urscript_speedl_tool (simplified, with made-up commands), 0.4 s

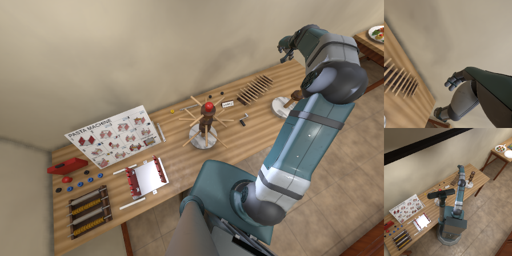R 514 477 671, 59 79 18, -29 0 96, 56, tips 15 12 124, 24 83 125, 6 82 125. Base. Camera 1736, 0 90 43, 100 0 0

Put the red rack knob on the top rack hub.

speedl(in_tool([0.007, 0.009, -0.009, -0.01, -0.01, -0.02]), a=5)
rq_move(112)
set_thumb([0.000, -0.009, 0.001])
set_index([0.000, 0.002, 0.000])
set_middle([0.000, 0.005, 0.001])
set_base([0.000, 0.000, 0.000])
